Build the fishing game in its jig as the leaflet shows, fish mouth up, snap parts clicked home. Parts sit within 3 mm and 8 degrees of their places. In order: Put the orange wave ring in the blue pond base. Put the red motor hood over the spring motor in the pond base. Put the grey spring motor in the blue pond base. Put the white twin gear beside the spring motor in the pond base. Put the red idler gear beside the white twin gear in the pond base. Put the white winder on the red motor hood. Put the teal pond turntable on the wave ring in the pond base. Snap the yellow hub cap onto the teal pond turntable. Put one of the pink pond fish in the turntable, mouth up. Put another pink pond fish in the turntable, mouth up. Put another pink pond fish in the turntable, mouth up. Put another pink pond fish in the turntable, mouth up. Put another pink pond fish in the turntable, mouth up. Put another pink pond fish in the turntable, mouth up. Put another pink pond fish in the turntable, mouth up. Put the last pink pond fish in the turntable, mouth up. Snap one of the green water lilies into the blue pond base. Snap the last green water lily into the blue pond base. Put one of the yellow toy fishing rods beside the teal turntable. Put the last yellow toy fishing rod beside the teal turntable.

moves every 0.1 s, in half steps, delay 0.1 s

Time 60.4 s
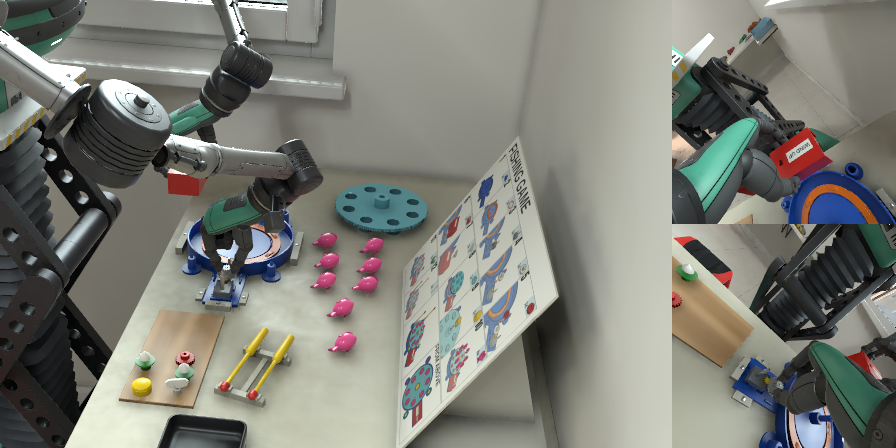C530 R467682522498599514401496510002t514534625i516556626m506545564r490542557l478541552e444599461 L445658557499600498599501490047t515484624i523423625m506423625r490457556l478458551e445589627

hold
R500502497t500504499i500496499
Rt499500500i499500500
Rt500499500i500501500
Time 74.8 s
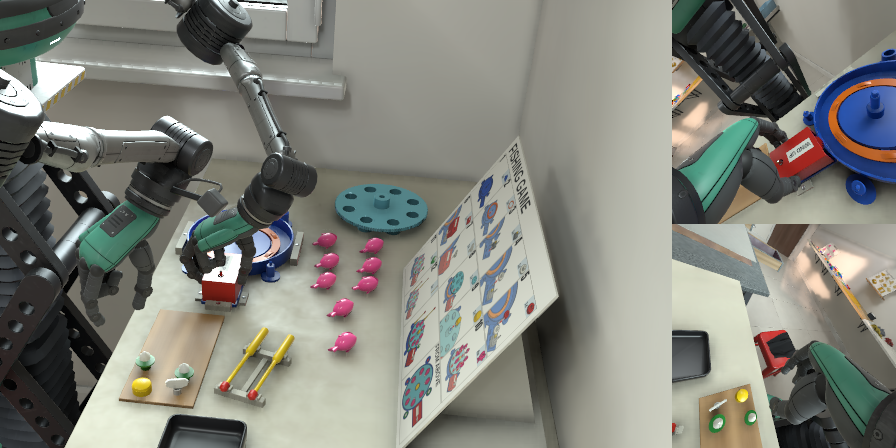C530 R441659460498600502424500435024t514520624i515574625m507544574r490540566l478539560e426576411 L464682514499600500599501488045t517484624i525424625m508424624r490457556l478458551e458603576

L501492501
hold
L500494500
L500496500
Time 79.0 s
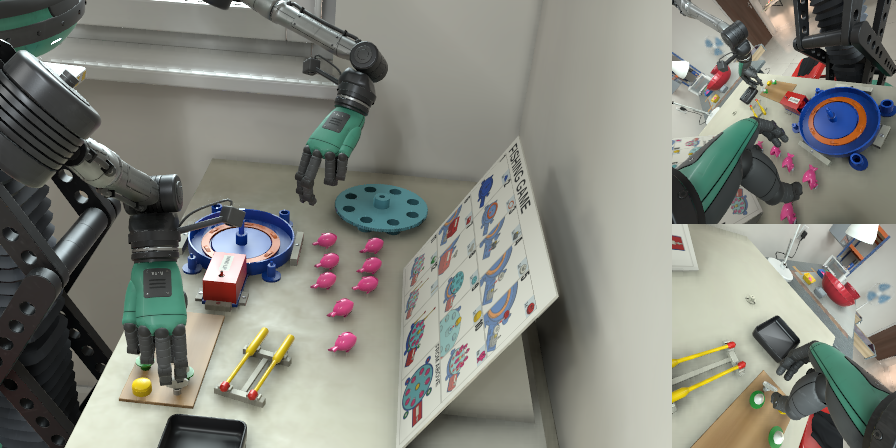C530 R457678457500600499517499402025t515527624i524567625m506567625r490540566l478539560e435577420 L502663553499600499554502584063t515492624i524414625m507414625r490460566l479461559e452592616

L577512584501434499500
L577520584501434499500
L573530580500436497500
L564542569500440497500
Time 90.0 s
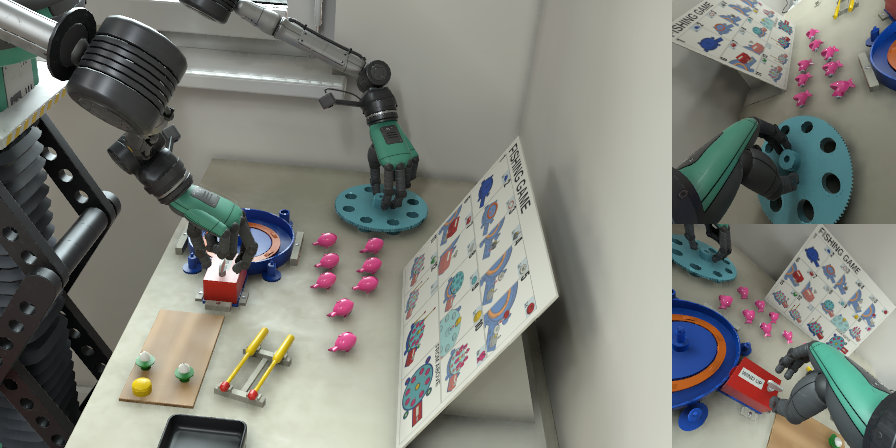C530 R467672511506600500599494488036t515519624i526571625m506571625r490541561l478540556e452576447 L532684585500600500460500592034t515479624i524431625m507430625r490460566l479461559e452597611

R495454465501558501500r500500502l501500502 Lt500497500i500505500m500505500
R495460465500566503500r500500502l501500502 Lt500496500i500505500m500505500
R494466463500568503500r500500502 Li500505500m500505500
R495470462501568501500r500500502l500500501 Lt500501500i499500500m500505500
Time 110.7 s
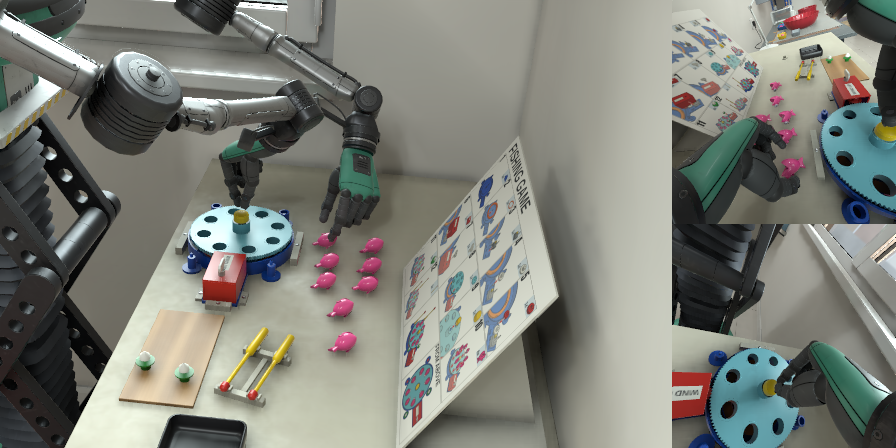C530 R471670553501600500419500558000t515541624i516554626m506543574r490540566l479539560e445597479 L506682554464593490477501597030t515484624i515423625m506456574r490460567l479461560e451601607

R500514500t500508498i501494498l501500497
R500518500t501505499i501496499m500500497r500500497
R499524499t501507497i502493497m500500497r500500497l500500498
R499530499t501515494i503485494m500500497
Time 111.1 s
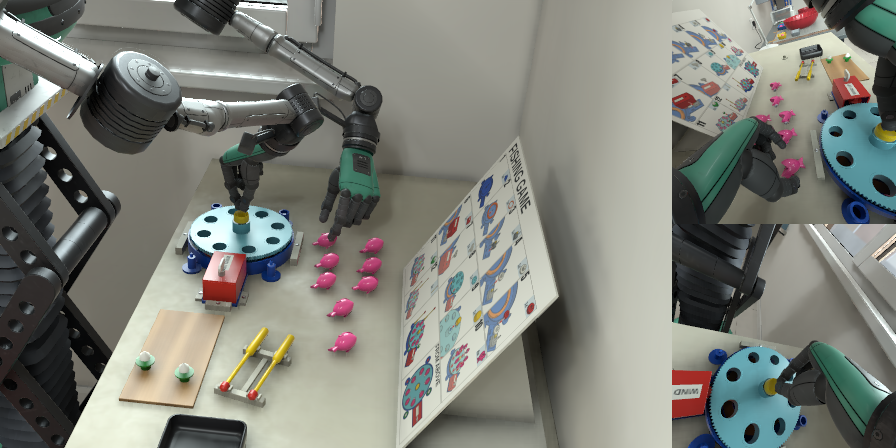C530 R471671553501600500419500558000t515543624i516554626m506543571r490540563l479539557e444597481 L506682554464593490477501597030t515484624i515423625m506456574r490460567l479461560e451601607

R499534499t502521490i504478490m500500497r500501497l500500498
R499536499m500500497l501501498
Rt502521491m500500497r500501497l501501498
R503502503m500500497l500501498
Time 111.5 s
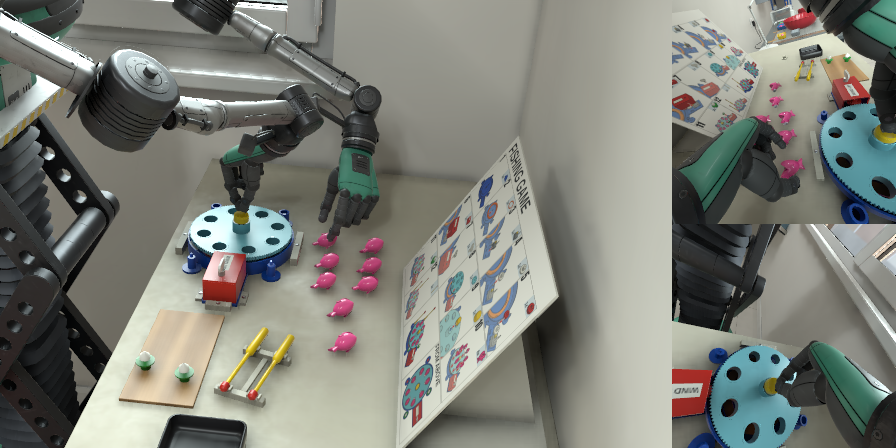C530 R471672553501600500419501558000t515544624i516553626m506543567r490541559l479539554e444597482 L506681554464593491477501597030t515484624i515423625m506456574r490460567l479461560e451601607

Rr499501498l500501498
Rm500501498
Rt503519493i504481492l500501499
Rt503520492i504480491m500501499r500501499
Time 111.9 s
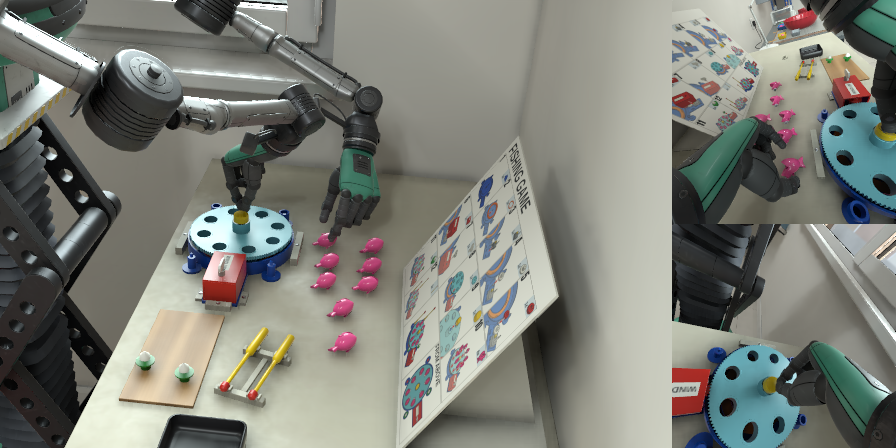C530 R471672554501600500419501558000t514544624i516553626m506544564r490542557l479541552e444597482 L506682554464593490477501597030t515484624i515423625m506456574r490460567l479461560e451601607

R497498497t502516493i503483492r500501500 L500504500t500495500i500505500
R494496494t502501498i501496497m500501503r500500502l500500502 L504516501
R496494493t501484500i498512499m500501507r500498507l501498504 L504526501t500495500i500505500
R499490496503500500500t500478501i496518500m500499510r500498508l501498507 L503530500t500496500i500505500
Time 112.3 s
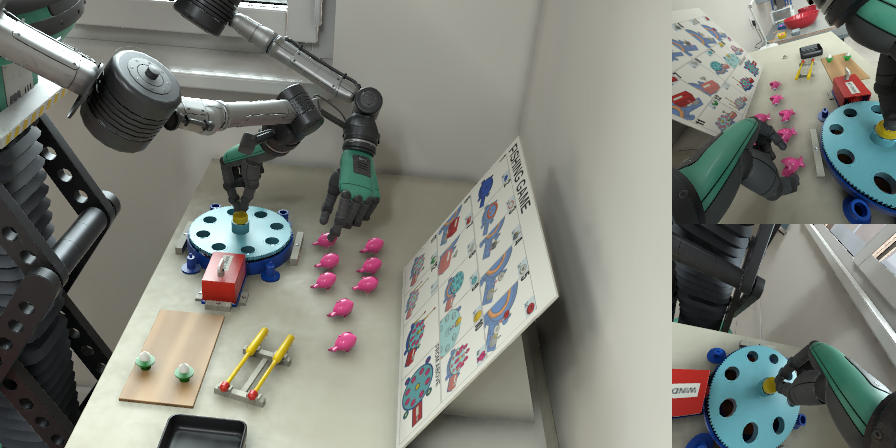C530 R471671553501600500419501558000t515544624i521553625m506545564r490542557l478542552e444597480 L506683554464593490477501597025t515481624i515426625m506456574r490460567l479461560e451601606

R499480496i497516501 L500522500t500496500
R499472496500500500500r500499503l500499504 L500510500i500505500
R493468476r500500502 L499502501t500496500i500505500
R481470442r500500501 Lt500496500i500505500
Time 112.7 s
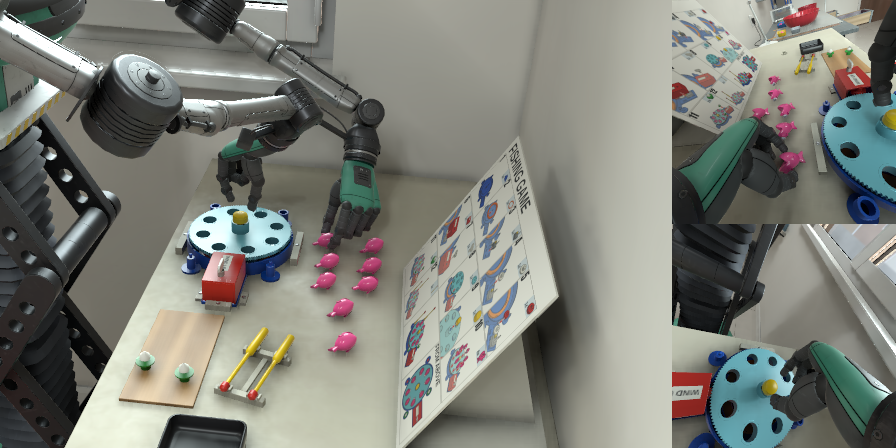C530 R471668552501600501419500558018t515523625i516571625m506544574r490540565l479539559e445597477 L507688554464593490477501597018t515476624i515431625m506456574r490460567l479461560e452603601

R472480408 Lt500496500i500505500
R467494389 Lt500499499i500503499r500500499l500500499
R462504379 Lt500495499i501507498m500500498r500500498l500499498
R461508377 Lt500490498i501510497m500500497r500500497l501500497
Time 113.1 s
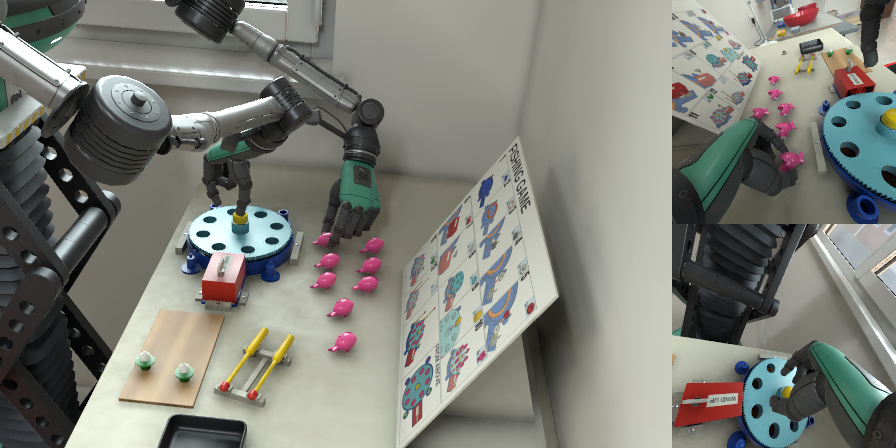C530 R466664536502600501419501558020t515522625i515571625m506544574r490540566l479539560e444597456 L507688554464593490477501597014t515475624i515435626m506456574r490460566l479461560e452603601

R461508377 Lt500488497m500500497r500500497l501499497
R462510379 Lt500488497i501509497m500500497r500500497
R464512377 Lm500500497r500500497l501500498
R464512377 Lm500500497r500500497l500500498
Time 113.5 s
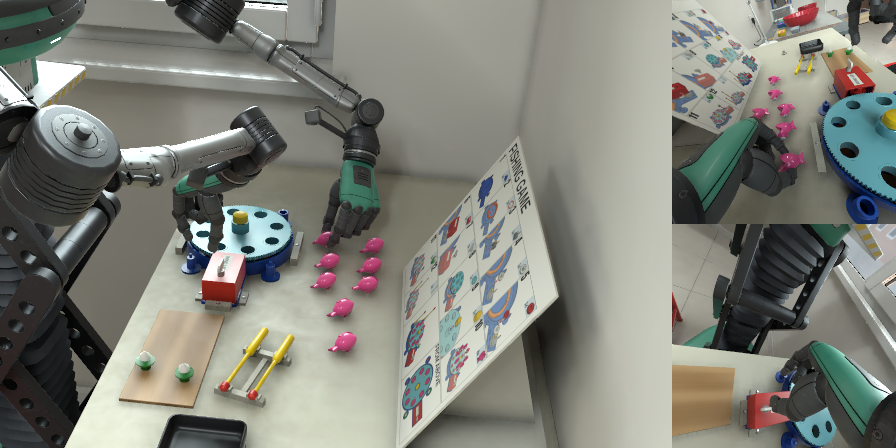C530 R458665511502600501419501558020t515522625i515571626m506544574r490540566l479539560e435596432 L507688554464593490477501597011t515473624i515437625m506456571r490460563l479460556e452603601

R464516377 L500494500m500500497r500500497l500500498
R462520379 L499480499
R467526394499502501500 L496460501501500493500i501509498m500500497r500499497l500499498
R474530418 L487444502504498482500
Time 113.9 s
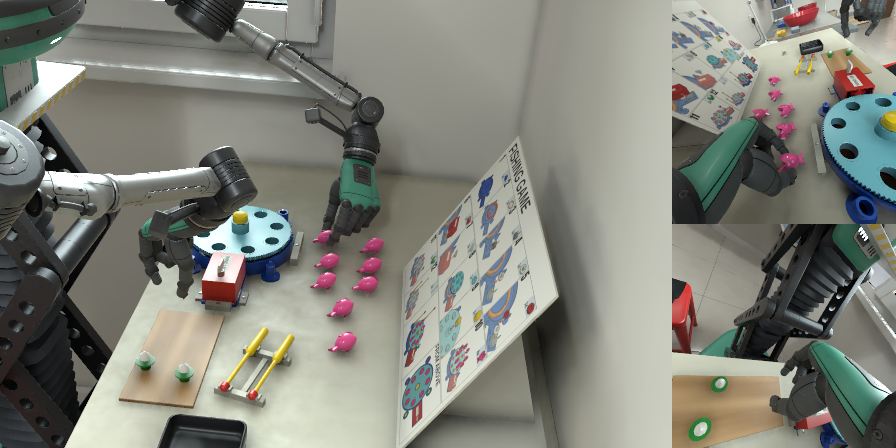C530 R450668485501600501419501558020t515522625i515571626m506544574r490540566l479539560e421591415 L507686554464593491477501597011t515473624i515437625m506456567r491460559l479460554e452602603

R480534435 L480434503505498475500m500500497l500499498
R486532455 L462442502508496466500r499499499
R493526476 L442454502510496459500e437450601
R499520490 L426466501511496455500m500499499r499499499l500499499
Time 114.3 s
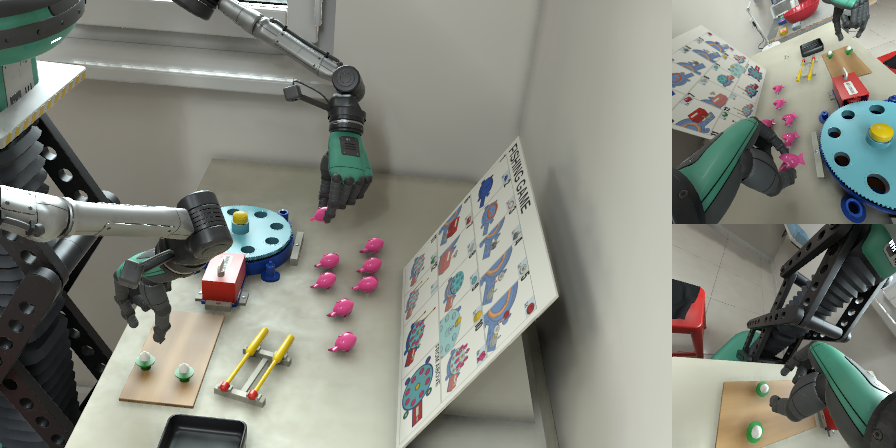C530 R446675470501600501419500559020t515522625i515571625m506544574r490540566l479539560e413589409 L503674555481598495475500597011t515472624i515437625m507456564r490459557l478459552e443597622

R499514499 L428482499510496456500
R499508499 L434500496508496458500
L448510496505498463500
L470516496504498473500
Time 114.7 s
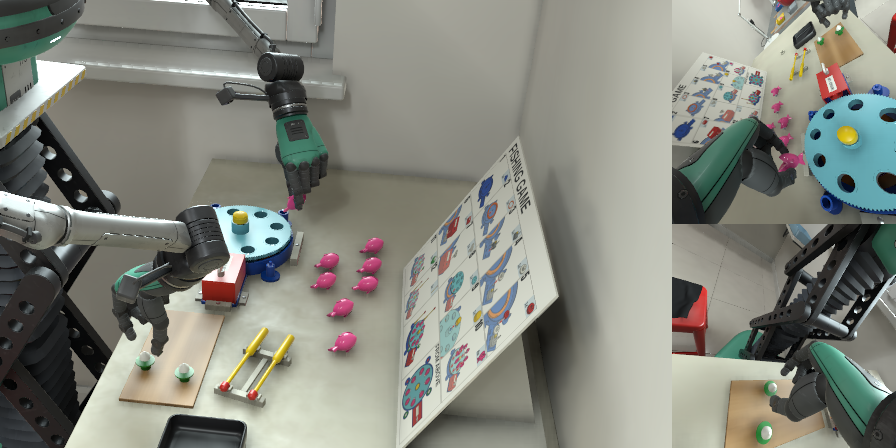C530 R445678469501600501419500559020t515522625i515571625m506544574r490540566l479539560e413590410 L490670556513599502471501596012t515472624i515437625m507455563r490458556l478458551e430588637

R501500501 L491518497503500483500
L500514497
L501506501500500497500
L500502500
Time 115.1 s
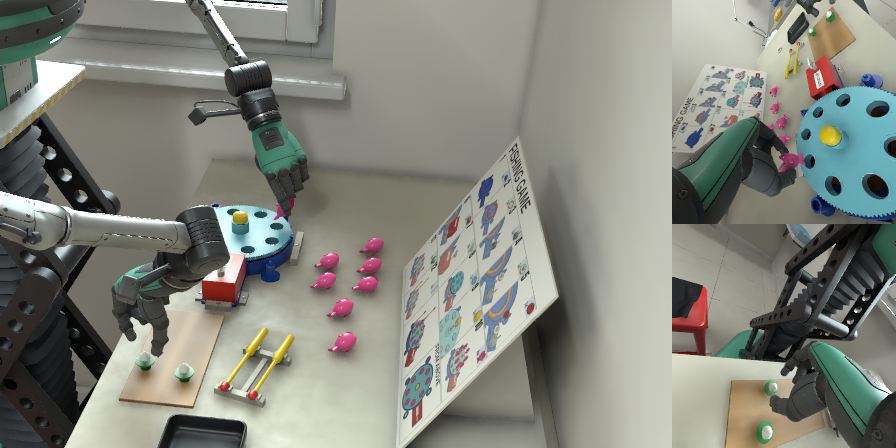C530 R445678469501600500419501559020t515522625i515571625m506544574r490540566l479539560e413590410 L487673555527596504471504596012t515472624i515437625m507455563r490458556l478458551e426589639

hold
hold
hold
L497506497500498494500
L496512496499498490500
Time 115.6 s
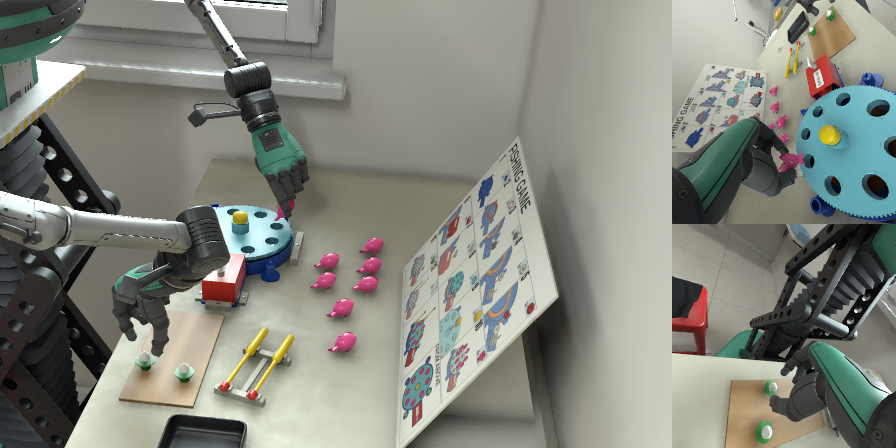C530 R445678469501600500419501559020t515522625i515571626m506544574r490540566l479539560e413590410 L487673555527596504471504596012t515472624i515437625m507455563r490458556l478458551e426589639

L494516497500500492500
L497514500501500490500
L494512503504500482500
L490510501508500469500
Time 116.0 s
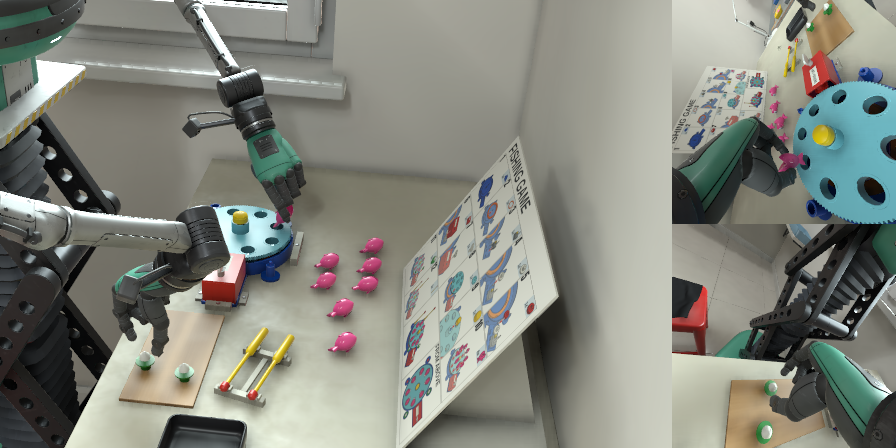C530 R445678469501600500419501559020t515522625i515571626m506544574r490540566l479539560e413590410 L486676555532595504471506595012t515472624i515437625m507455563r490458556l478458551e423592638

L486508500510500462500
L484506502511500460500t502490498r500499499
L484508499511500460500
L484510496511500460500
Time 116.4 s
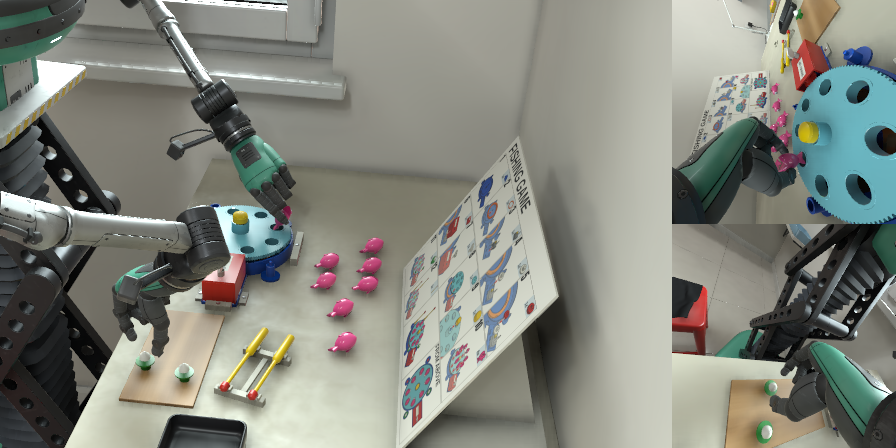C530 R445678469501600501419500559020t515522625i515571625m506544574r490540566l479539560e413590410 L485677556555583510472507596011t515472624i515437625m507455563r490458556l478458551e410600636

L484514496511500460500
L486510497511500463500t500494498i501506498
L489508500510500473500i501504499
L494504500506500483500t498504503i499496503m500502511r500502511l501503509
